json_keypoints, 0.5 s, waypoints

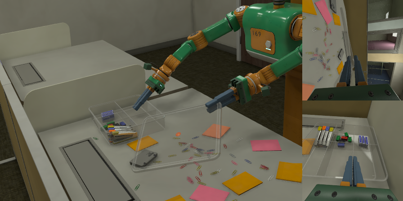R 617 -183 44, 77 -3 -64, -6 -100 -2, 2. L 527 211 161, 97 -5 -24, 24 0 97, 9. Camera 1131 1105 668, -38 -84 -40, -89 45 -10
{"right": {"points": [524.4, -179.6, 120.5, 617.2, -172.4, 44.0, 616.0, -194.3, 43.6]}, "left": {"points": [410.5, 217.4, 190.1, 530.3, 210.8, 175.2, 523.4, 210.8, 147.5]}}

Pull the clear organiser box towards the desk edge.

{"right": {"points": [498.8, -180.1, 120.8, 591.9, -171.6, 44.6, 590.5, -195.5, 44.1]}, "left": {"points": [410.2, 216.7, 190.3, 529.6, 210.1, 174.5, 523.5, 210.2, 149.2]}}
